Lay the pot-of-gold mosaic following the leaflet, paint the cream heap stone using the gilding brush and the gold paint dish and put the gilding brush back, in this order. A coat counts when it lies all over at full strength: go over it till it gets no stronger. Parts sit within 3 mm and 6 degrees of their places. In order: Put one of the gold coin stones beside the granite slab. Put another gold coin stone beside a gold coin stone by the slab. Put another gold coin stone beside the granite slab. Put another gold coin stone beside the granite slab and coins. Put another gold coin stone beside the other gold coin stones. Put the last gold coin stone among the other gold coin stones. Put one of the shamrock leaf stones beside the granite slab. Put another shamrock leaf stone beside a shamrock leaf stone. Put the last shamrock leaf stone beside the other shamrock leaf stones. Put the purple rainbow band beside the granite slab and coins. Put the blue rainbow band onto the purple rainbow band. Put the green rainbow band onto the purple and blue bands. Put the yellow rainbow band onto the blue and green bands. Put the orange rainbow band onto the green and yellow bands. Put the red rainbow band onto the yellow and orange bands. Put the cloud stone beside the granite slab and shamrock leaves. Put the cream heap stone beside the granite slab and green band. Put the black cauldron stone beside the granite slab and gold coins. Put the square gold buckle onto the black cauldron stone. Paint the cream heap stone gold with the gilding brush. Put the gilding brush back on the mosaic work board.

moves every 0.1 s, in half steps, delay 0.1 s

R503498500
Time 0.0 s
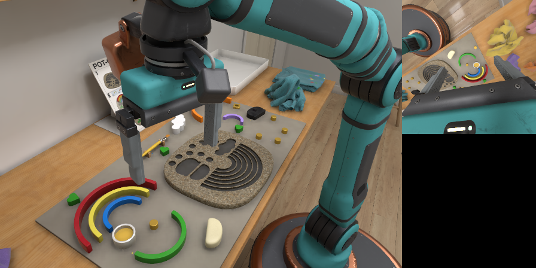C534 R494561327500600500425500434110

E499490
E495466
E491439
E489423
E490431
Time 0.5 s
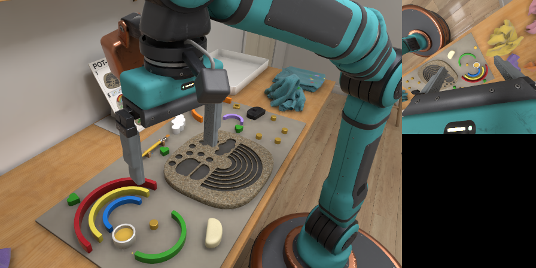C534 R494561327500600500425500434110

hold
hold
hold
hold
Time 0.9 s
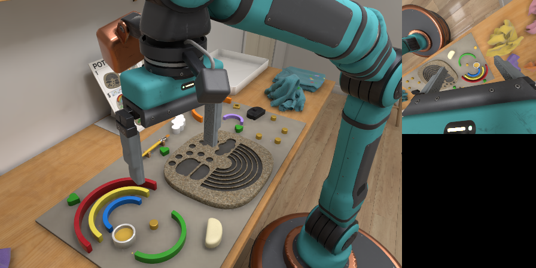C534 R494561327500600500425500434110

hold
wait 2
R504510517
R504524538
R502544568
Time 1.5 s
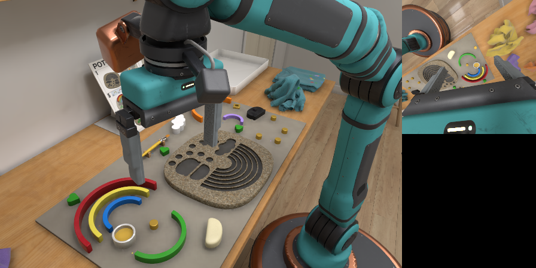C534 R494562328500600500425500434110

R502558586
R501568596
R500570601
R499568601
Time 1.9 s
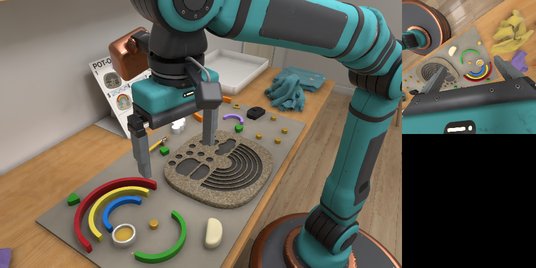C534 R494571341500600500425500434110

R499566598
R502556582
R504542562
R504522535
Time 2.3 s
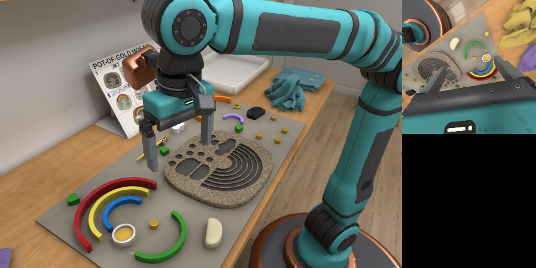C534 R494583358500600499425500434110

R502508515
hold
hold
hold
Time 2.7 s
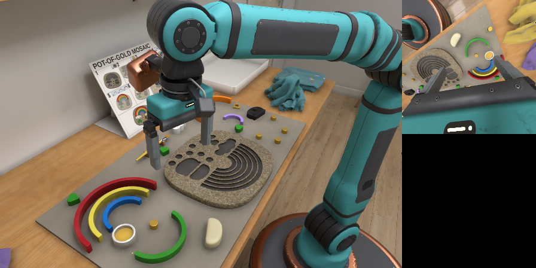C534 R494586362500600500425500434110

hold
hold
hold
R506494500
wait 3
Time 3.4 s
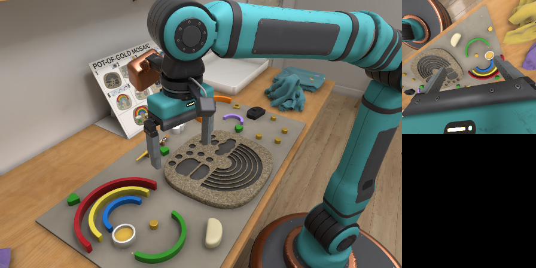C534 R494586362500600500425500434110

hold
E502506
E508527
E519559
E530595
E540625
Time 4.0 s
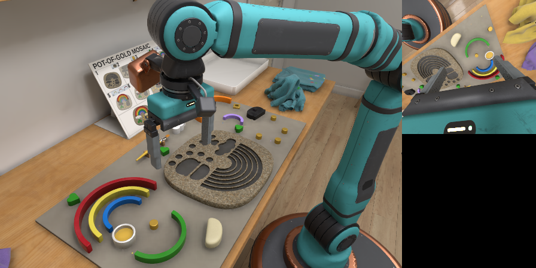C534 R494586362500600500425500434110

E545642
E545643
E540628
E531598
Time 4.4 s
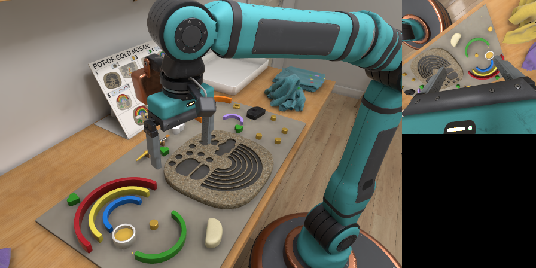C534 R494586362500600500425500434110

E519561
hold
hold
hold
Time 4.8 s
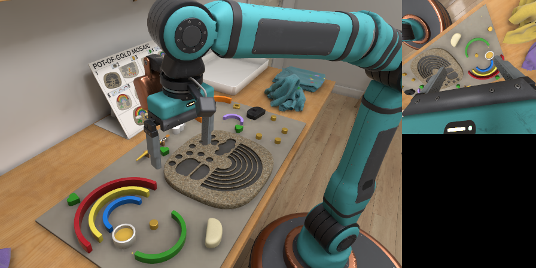C534 R494586362500600500425500434110

hold
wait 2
R498520490499500502500
R492546479499500502460
R482582466499500502460
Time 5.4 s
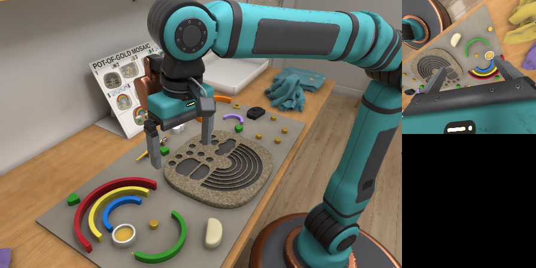C534 R494586362500600500425500434110

R476602458500500500460
R474616454500500500460
R474620451500500500477
R474620451
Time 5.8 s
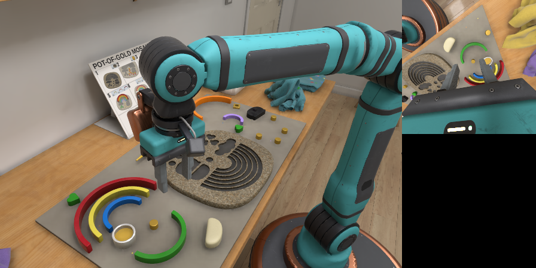C534 R490603355500600500425500434037

R473618449
R471616448499498502500
R469616444
R466608438
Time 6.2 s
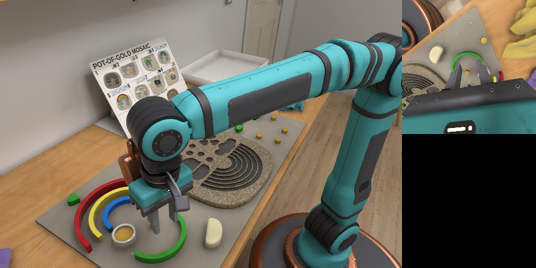C534 R484624347500600500425500434035

R464598436
R472584448
R482568466
R494540486
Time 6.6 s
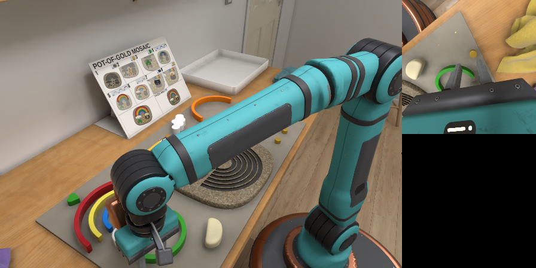C534 R478642336500600500426500433035

R501516496
hold
hold
hold
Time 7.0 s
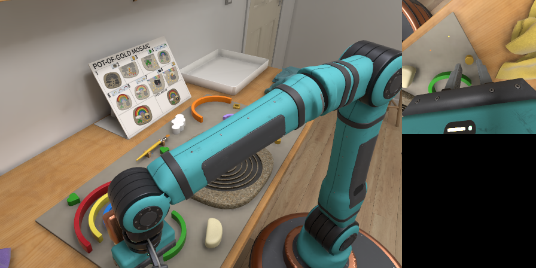C534 R477648334500600499425499433035

R501514499
R500528500
R500540500
R500538500
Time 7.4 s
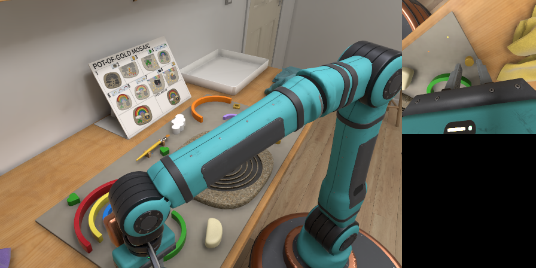C534 R477651334500600499425499433035

R503524500
hold
hold
hold
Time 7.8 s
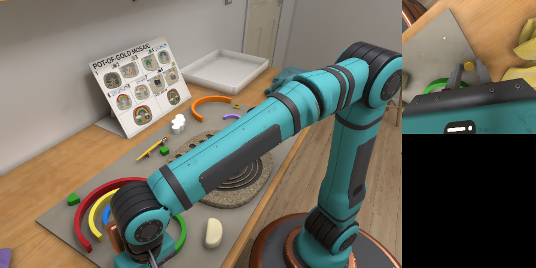C534 R477655334500600499425499433035

R501498499500500500465
hold
hold
hold
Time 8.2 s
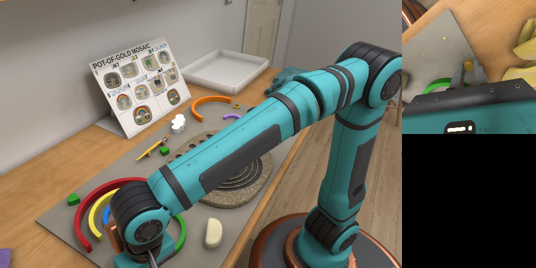C534 R477655334500600499425499433022

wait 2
R503474500
R503452508
R504436547
R505442590
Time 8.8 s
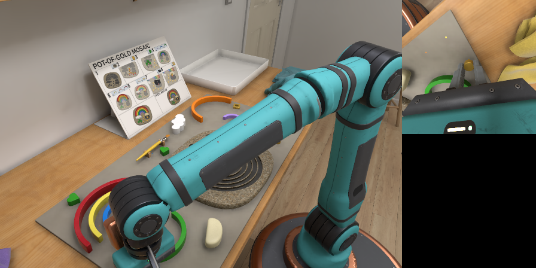C534 R477651335500600499425499433022

R506460626
R508474636
R509490637
R508494636
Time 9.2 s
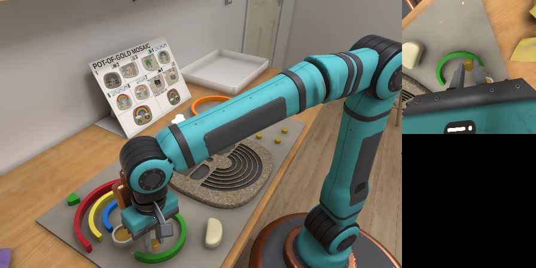C534 R478644355500600498425499433022

R508498636
R508498636
R508498636
R508498636
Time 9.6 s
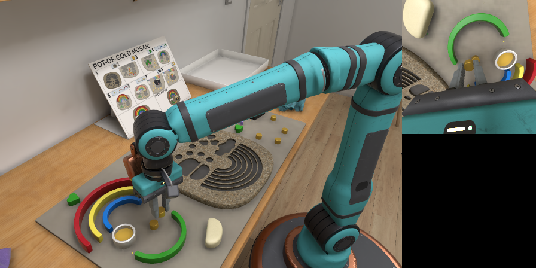C534 R479644378500600498425499433022

R505498636
R506498634
R505498636
R508500636
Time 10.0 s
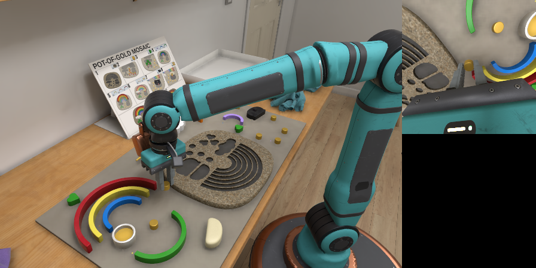C534 R479644402500600498425499433022

R508504636
R507508630
R506514607
R505520579
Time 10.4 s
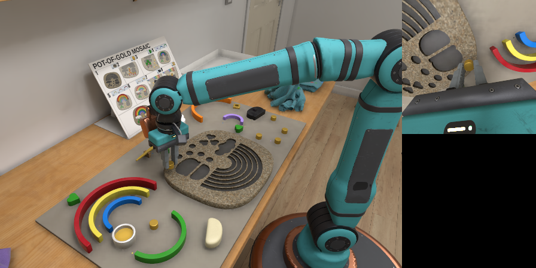C534 R480645424500600498425499433022

R503516545
hold
R503500505501500501500
R503498500
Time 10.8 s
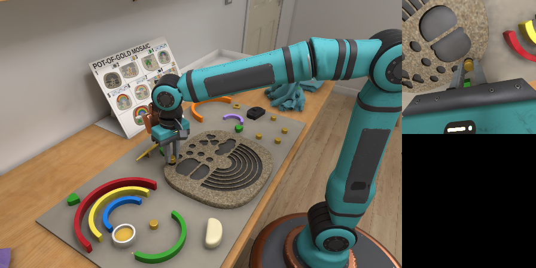C534 R481648432500600499425499433022

hold
hold
R503500500
R503504500
R503510500
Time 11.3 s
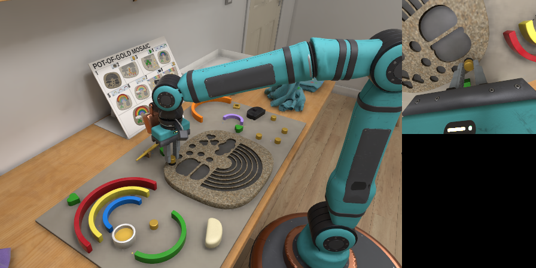C534 R481648432500600499425499433022

R501514501
R501514501
R503514500
hold
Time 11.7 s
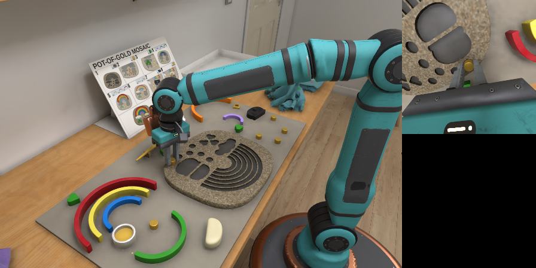C534 R481651433499600499425499433022

hold
hold
R503498500500500500510
R503498500500500500507
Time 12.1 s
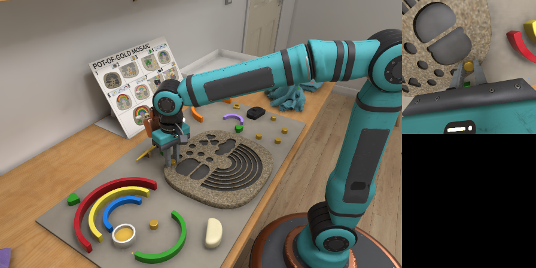C534 R481652432499600499425499433025

hold
hold
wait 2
R503476500
R501458493
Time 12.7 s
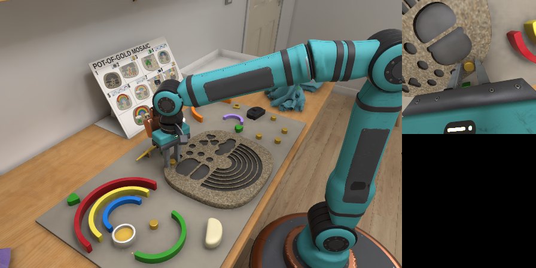C534 R481652432500600499425499433029

R496448456
R491456411
R487470379
R488482372500500500506
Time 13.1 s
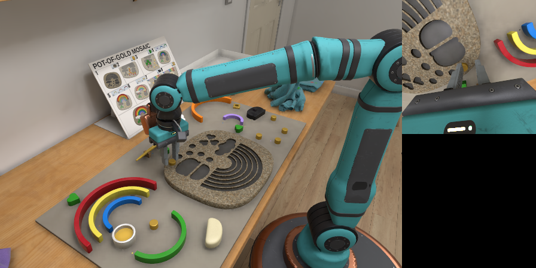C534 R480644424500600500425499433029

R487492373
R486496375
R487498373
R488502375
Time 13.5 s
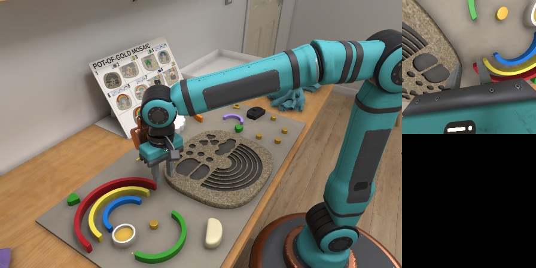C534 R477643402500600500425500433035

R490506376
R489512380
R492520404
R493526432
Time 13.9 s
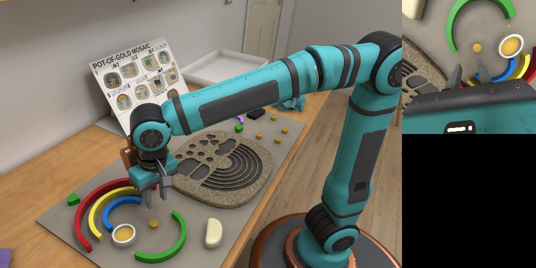C534 R474644381500600500425500433035

R498520466
hold
R504500496
hold
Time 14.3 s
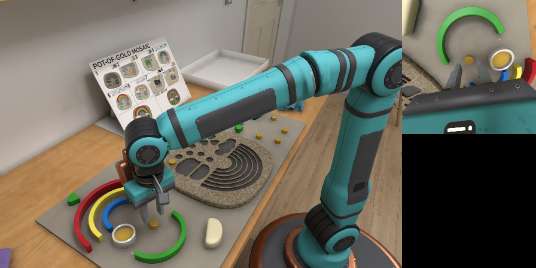C534 R474648375500600500425500433035

hold
R500514500
R500530500
R500540500
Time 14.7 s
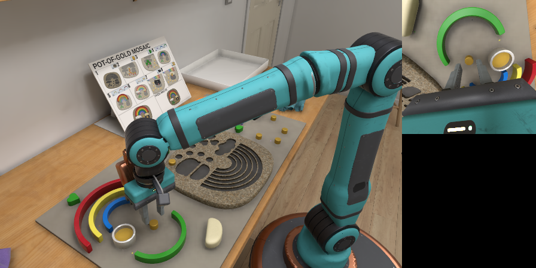C534 R474649374500600500425499433035

R503538500
R503524500
hold
hold
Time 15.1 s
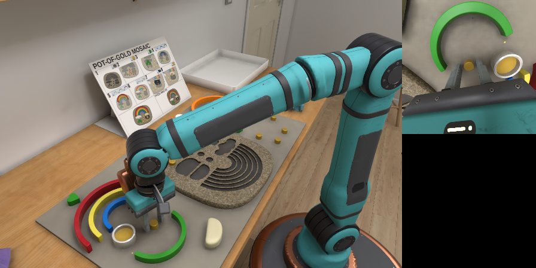C534 R474655374500600500425499433035

hold
R503496500500500500465
hold
hold
hold
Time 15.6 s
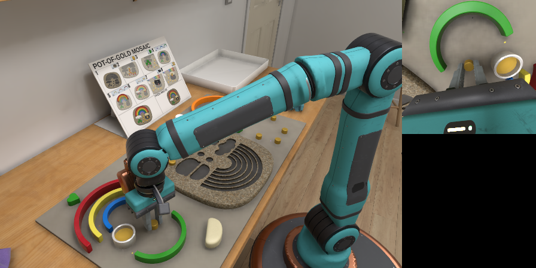C534 R474655374500600500425499433022

R503498500
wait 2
R503474500
R503452505
R509432535
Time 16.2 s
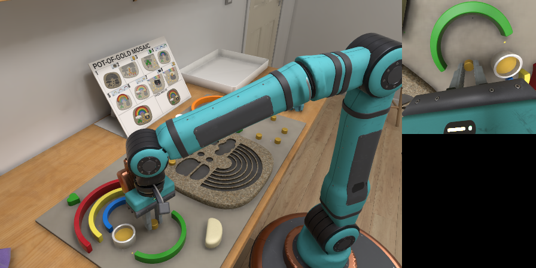C534 R474654374500600500425500433022

R514432571
R520444604
R522464619
R526482625
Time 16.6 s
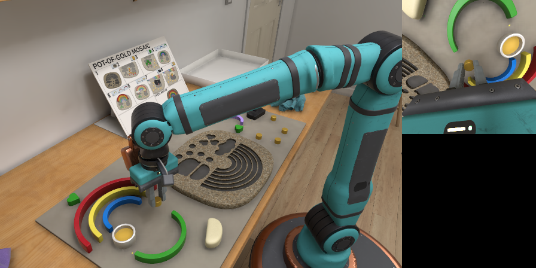C534 R476643387500600499425499433022

R524494626
R526496627
R526498627
R526500627
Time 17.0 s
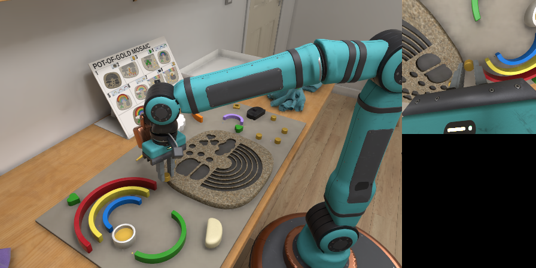C534 R480642408500600499425499433022

R526502627
R524508626
R524514620
R518524597
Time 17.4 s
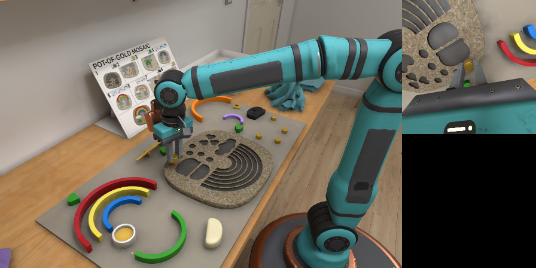C534 R483643430500600499425499433022

R514530569
R509524535
R505512515
hold
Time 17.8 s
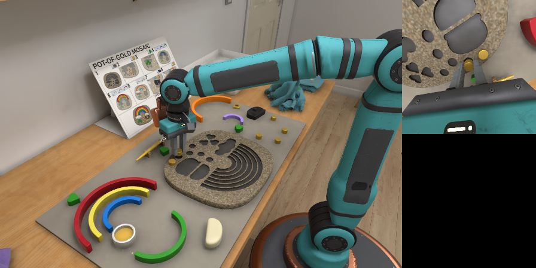C534 R485648441500600499425499433022

hold
hold
R501502499
R501506499
R501510499
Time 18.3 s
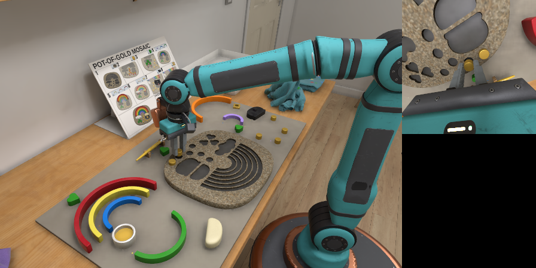C534 R485648441500600500425500433022

R503512500
R503514500
R503514500
hold
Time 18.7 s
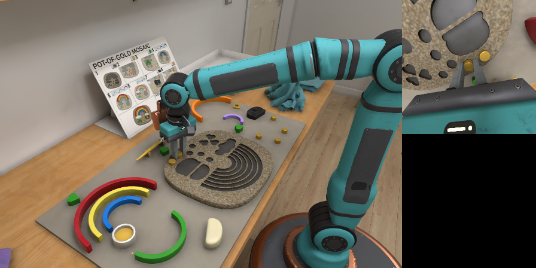C534 R485651441500600500425500433022

R503504500
hold
hold
R503498500500500500510
R503498500500500500507
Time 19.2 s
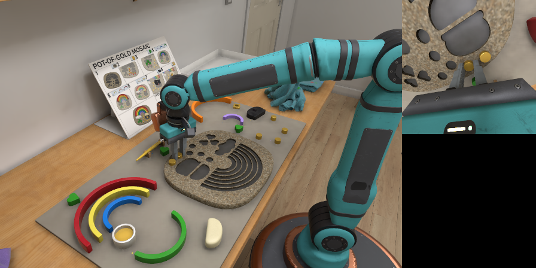C534 R485652441500600500425499433022

hold
hold
hold
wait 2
R503476500
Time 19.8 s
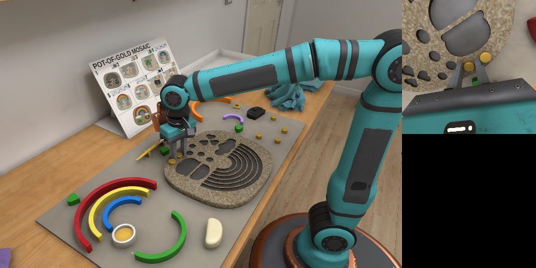C534 R485652441500600500425500433029

R507456504
R540446527
R576456557
R605472577
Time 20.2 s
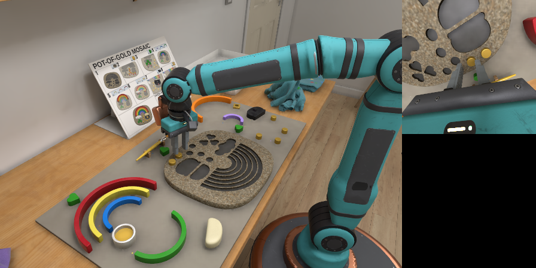C534 R488646443500600500425500433029

R611482583500500500506
R610492581
R608496580
R608498580
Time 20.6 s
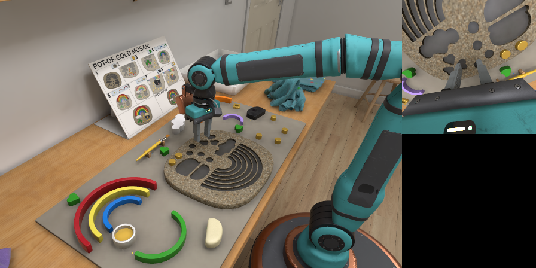C534 R507643457499600499425499433035

R607498579
R605500580
R607500579503500500500
R608500580
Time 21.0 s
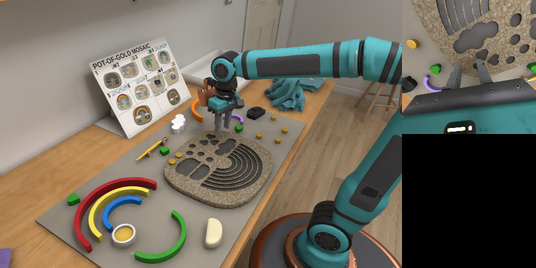C534 R525643471499600499425499433035

R608498580
R605498580
R605498580
R605498580
